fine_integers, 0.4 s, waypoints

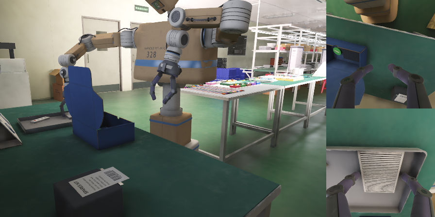R 278 -496 822, 7 22 -97, -95 32 0, 98, tips 0 -58 146, 0 58 147. L 349 156 993, 24 -18 -96, 3 98 -17, 34, tips 0 25 146, 0 -25 147. Base. Camera 1079 651 1159, -81 -53 -23, -55 83 1
27846,-49590,82249,-17246,23907,1964,9844,0,-5753,14580,0,5751,14680,34948,15577,99314,81,28873,-2576,3418,0,2539,14588,0,-2540,14652,0,0,0

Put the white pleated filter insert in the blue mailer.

27898,-49607,82090,-17249,23909,1966,7687,0,-4653,14580,0,4650,14680,34963,15579,99300,84,28870,-2576,3418,0,2537,14593,0,-2530,14658,-3,-2,-4
